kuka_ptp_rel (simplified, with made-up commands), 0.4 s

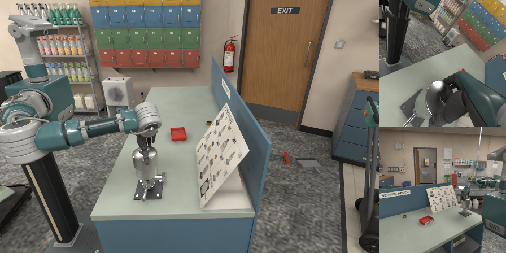R joints 100 55 -97 78 132 -90 -86, 524 -237 186, 0 1 -100, -33 94 1, 88, tips 16 -6 124, 20 99 126, 4 96 125, -13 95 122, -28 96 107. Torso joints 693. Base. Camera 701 -906 648, -1 89 -46, 100 0 -1

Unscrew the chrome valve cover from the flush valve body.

PTP_REL {A1 1.74, A2 -12.85, A3 -5.48, A4 -10.08, A5 -4.00, A6 -21.52, A7 -38.74}
GRIP(73.1)
SET_thumb({thumb_x -0.9, thumb_y 0.6, thumb_z -0.1})
SET_index({index_x -0.2, index_y 1.0, index_z 0.3})
SET_middle({middle_x -0.3, middle_y 1.5, middle_z 0.6})
